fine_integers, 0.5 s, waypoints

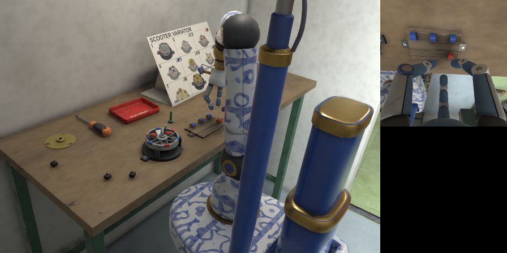R 332 -259 92, 0 1 -100, -44 -90 -1, 34, tips 0 -25 146, 22 13 146, -22 13 146. Base. Camera -329 700 667, 55 -67 -50, -75 -66 6
33199,-25918,9161,-30525,7019,-7,3405,0,-2470,14639,2199,1262,14644,-2161,1262,14633,0,0,0

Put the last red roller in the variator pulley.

32957,-27851,5459,-30376,8110,-68,3414,0,-2479,14639,2203,1271,14639,-2168,1270,14629,-8,-2,1
